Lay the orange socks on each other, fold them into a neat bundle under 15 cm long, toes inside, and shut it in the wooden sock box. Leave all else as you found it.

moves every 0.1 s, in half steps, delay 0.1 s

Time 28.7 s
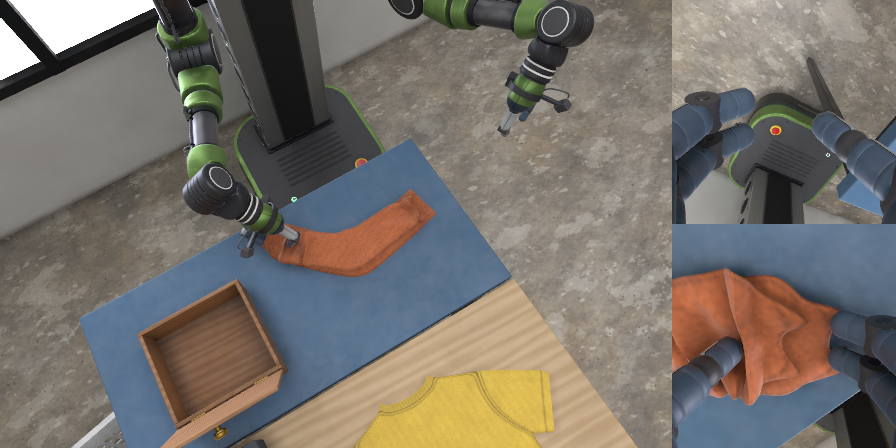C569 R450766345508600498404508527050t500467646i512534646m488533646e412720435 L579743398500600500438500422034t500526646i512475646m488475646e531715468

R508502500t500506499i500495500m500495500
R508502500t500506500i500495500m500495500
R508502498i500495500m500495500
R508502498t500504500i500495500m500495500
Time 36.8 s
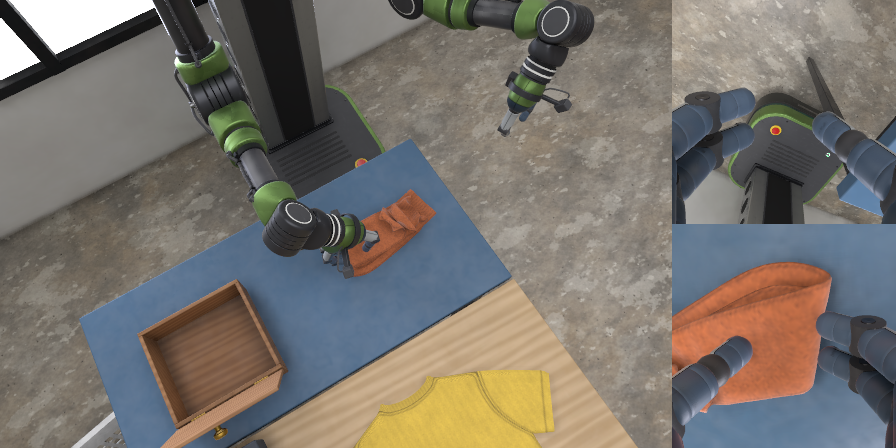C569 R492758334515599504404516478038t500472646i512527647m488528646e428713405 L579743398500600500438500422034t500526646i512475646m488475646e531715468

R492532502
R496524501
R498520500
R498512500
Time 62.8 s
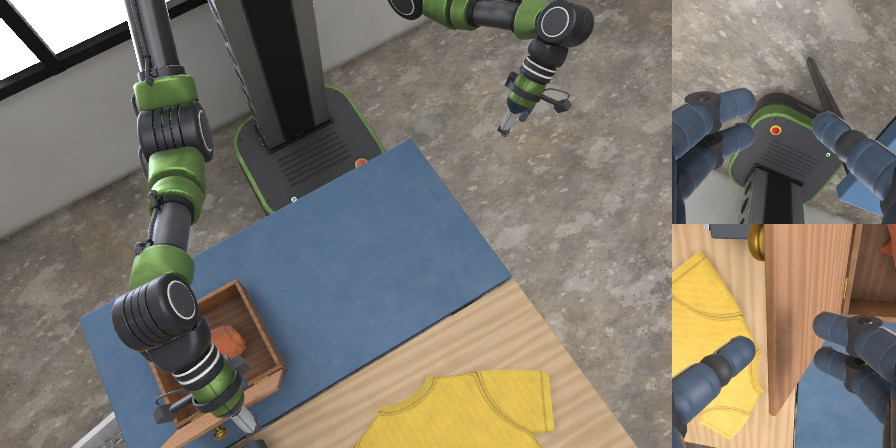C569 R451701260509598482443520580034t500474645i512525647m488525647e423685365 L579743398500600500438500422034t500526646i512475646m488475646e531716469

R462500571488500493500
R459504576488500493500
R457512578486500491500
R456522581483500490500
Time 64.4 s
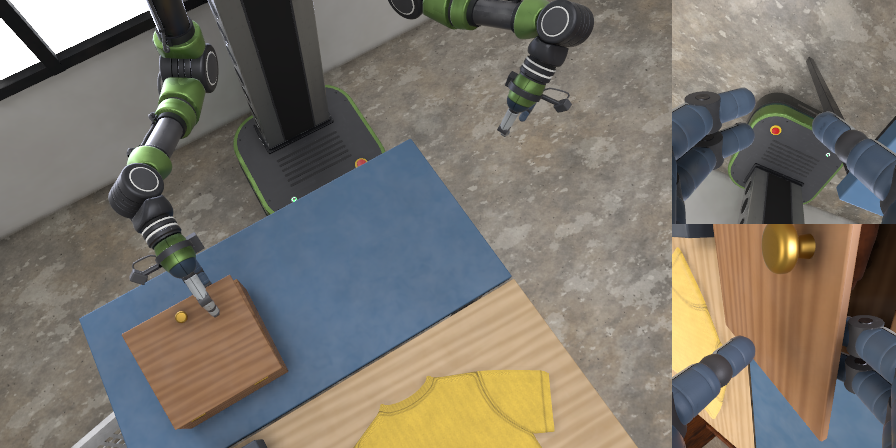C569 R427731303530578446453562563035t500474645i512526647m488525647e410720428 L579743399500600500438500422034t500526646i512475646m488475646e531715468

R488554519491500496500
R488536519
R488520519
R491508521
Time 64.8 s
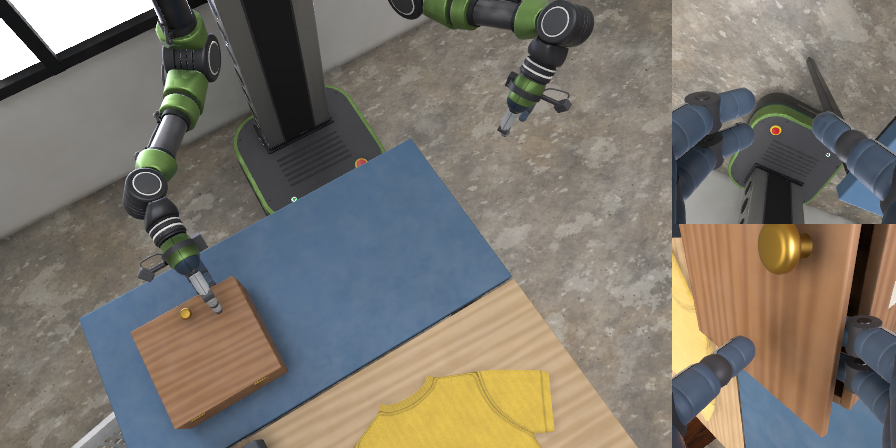C569 R425741307532574442455566559034t500474645i512525647m488525647e411720436 L579743398500600500438500422034t500526646i512475646m488475646e531715468

R491504521
R490502519i500499499
R490504519
R489504521
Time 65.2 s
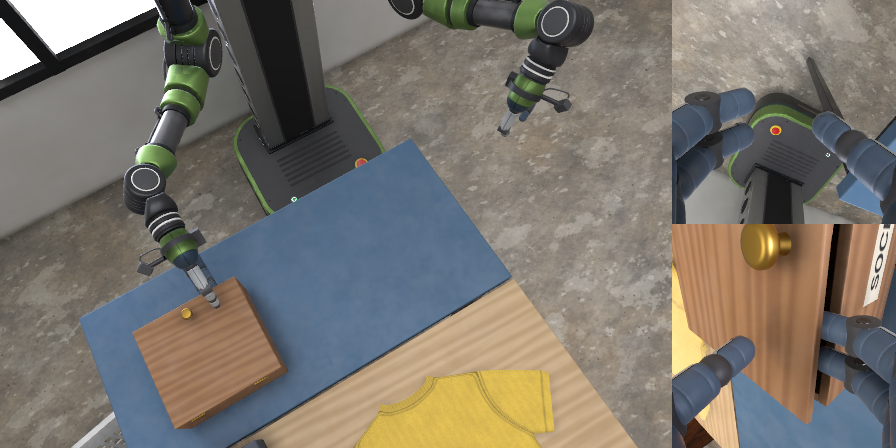C569 R424742310532574441455567559034t500474645i512525647m488524646e411720438 L579743398500600500438500422034t500526646i512475646m488475646e531715468

R487504524
R486502526
R485500530
R481494533i500501500
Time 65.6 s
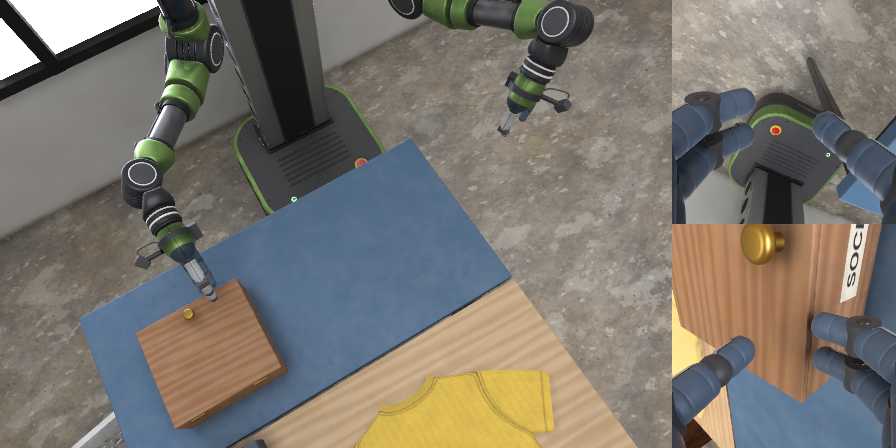C569 R422743313532574441455566559034t500474645i512524646m488525646e412720441 L579743398500600500438500422034t500526646i512475646m488475646e531715468

R481488533
R487490524
hold
hold
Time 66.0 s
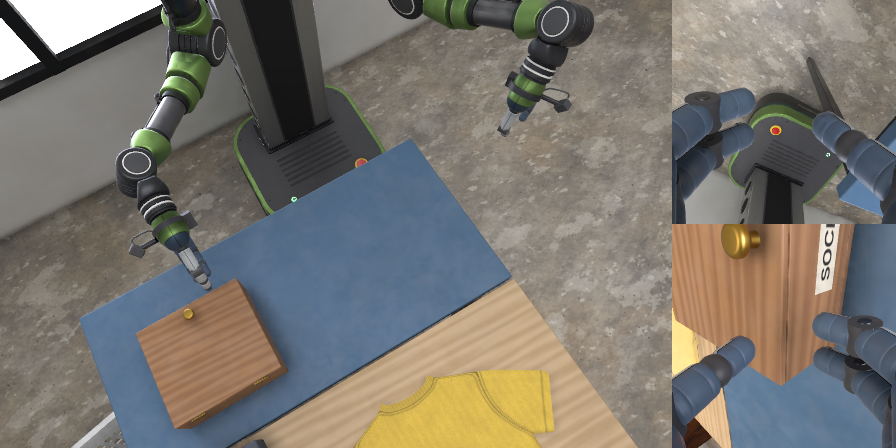C569 R419742318532574441455566559034t500474645i512525646m488525646e413720445 L579743399500600500438500422034t500526646i512475646m488475646e531715468

hold
hold
R499498502
R494490510t500491500i500509500m500509500
R488478519502500501500t500483500i500517500m500518500
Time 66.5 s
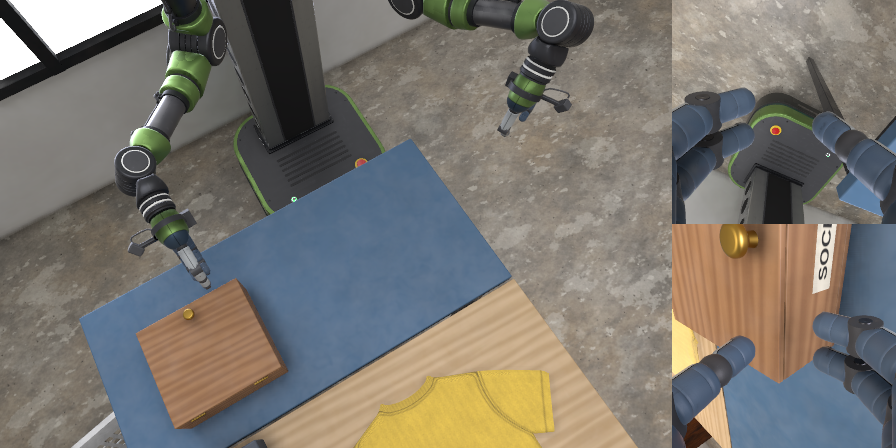C569 R419742319532574441455566559037t500472645i512527646m488526647e413720446 L579743398500600500438500422034t500526646i512475646m488475646e531715468

R483462531507500502500t500479500i500521500m500522500
R479446540509500504500
R477432541514500507500i500509500
R480424536519500510500
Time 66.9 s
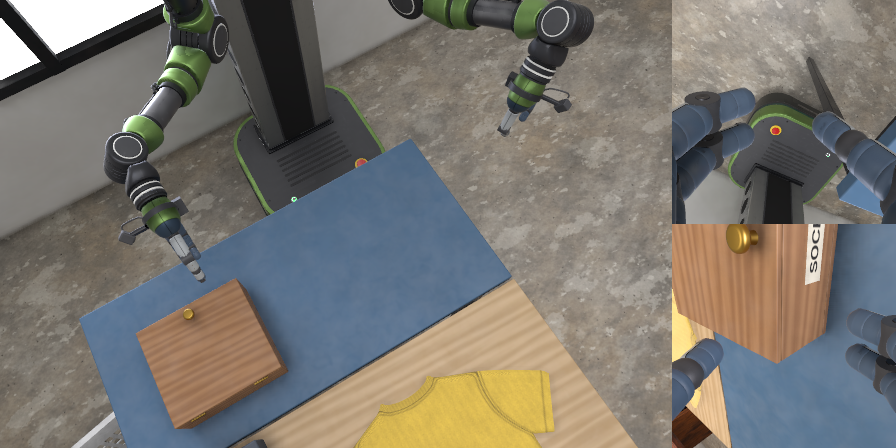C569 R415734325530578445453562562077t500452646i512546646m488547647e414720447 L579743399500600500438500422034t500526646i512475646m488475646e531715468

R483424531521500511500
R485432524521500511500t500499500
R490450519516500508500
R494470510
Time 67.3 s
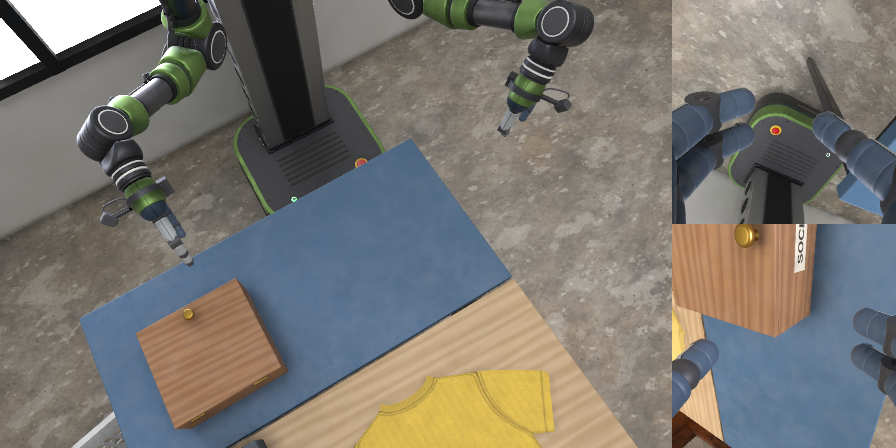C569 R413723329526585454450553568079t500451645i512548646m488548647e413720443 L579743398500600500438500422034t500526646i512475646m488475646e531715468

R498486507505500503500
R499496502
hold
hold
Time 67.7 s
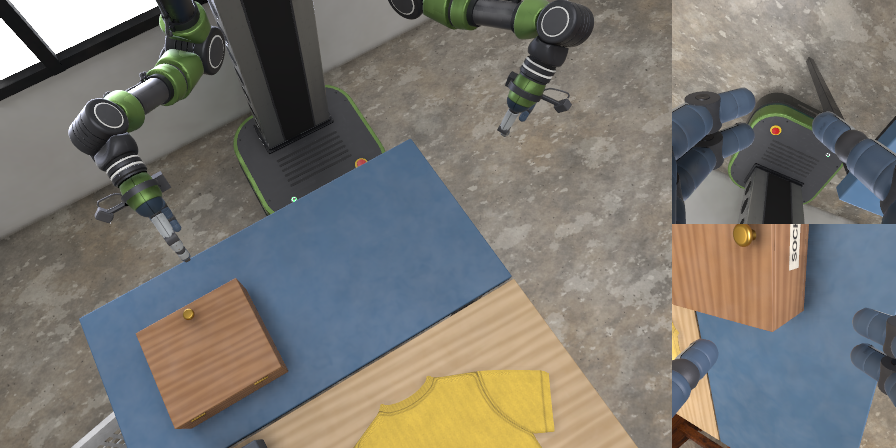C569 R413721330524587456449549570080t500451645i512548646m488548647e412720440 L579743398500600500438500422034t500526646i512475646m488475646e531715468

hold
hold
hold
R499498502
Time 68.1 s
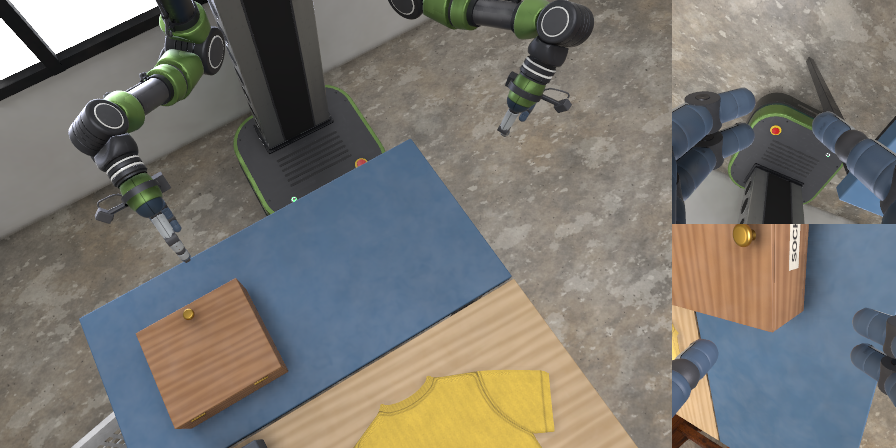C569 R413721330524587456449549570080t500451645i512548646m488548647e412720440 L579743398500600500438500422034t500526646i512475646m488475646e531715468

hold
hold
hold
hold
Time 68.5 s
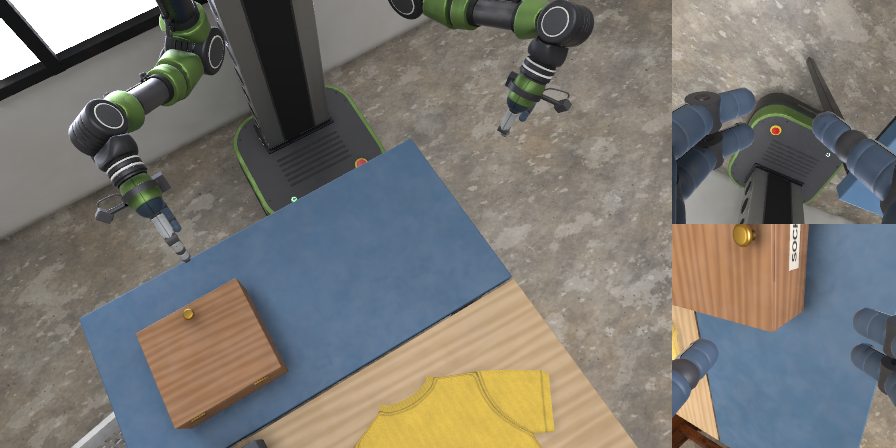C569 R413721330524587456449549570080t500451645i512548646m488548647e412720440 L579743398500600500438500422034t500526646i512475646m488475646e531715468

done
